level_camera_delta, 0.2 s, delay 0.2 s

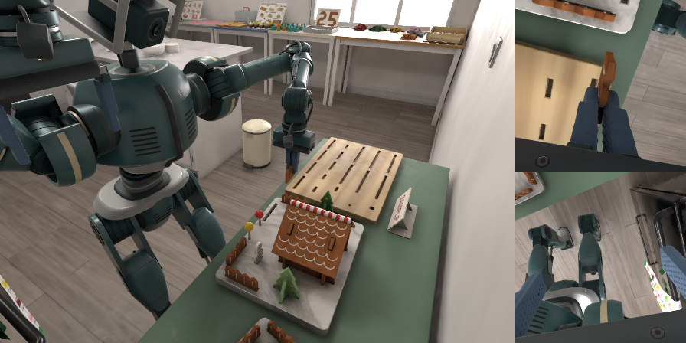R -259 180 363, 0 100 0, -64 0 -77, 110. L 97 473 729, 1 100 0, -87 0 50, 6. Base. Camera 573, -1 55 83, 100 1 0

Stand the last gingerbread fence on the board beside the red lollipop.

R500500500500500500500 L446510416499499500494
